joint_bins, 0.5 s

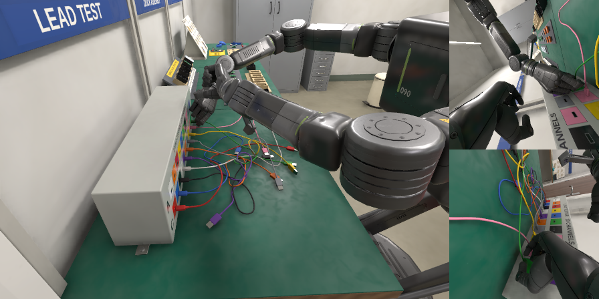R joints 94 49 -105 74 129 -33 -102, 652 -256 31, 60 -3 -80, 0 100 -4, 5, tips 18 33 106, 18 62 108, 6 43 73, -10 40 65, -21 39 59. L joints 89 14 -92 80 -45 -5 57, 627 -165 193, 87 -44 -21, 40 89 -23, 12, tips 17 -28 106, 17 -66 107, 6 -43 75, -10 -40 66, -21 -39 60. Torso joints 221. Base. Camera 569 512 431, -2 -83 -56, -100 4 -2

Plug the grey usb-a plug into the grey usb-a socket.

139 141 131 146 122 124 134 16 128 129 128 129 127 128 128 128 128 128 128 129 128 128 128 217 116 36 186 255 51 126 32 128 128 128 128 128 128 128 128 128 128 128 128 128 128 128 128 128 128 128
